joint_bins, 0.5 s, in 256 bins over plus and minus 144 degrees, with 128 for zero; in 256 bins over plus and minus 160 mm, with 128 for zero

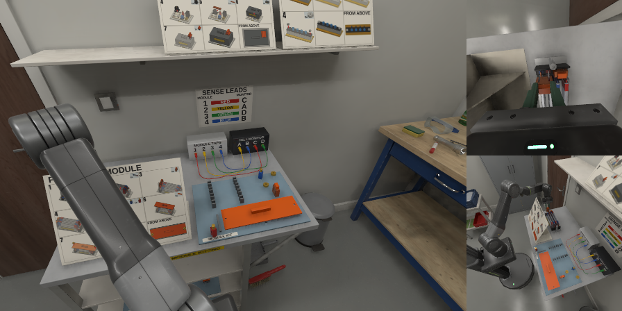R joints -26 58 44 0 78 -55, 702 239 155, 0 0 -100, 99 -16 0, 23. Torso joints 523. Base. Camera -85 -30 711, 75 -30 -58, -37 -93 0

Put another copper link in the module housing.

128 129 128 128 127 128 1 128 128 128 128
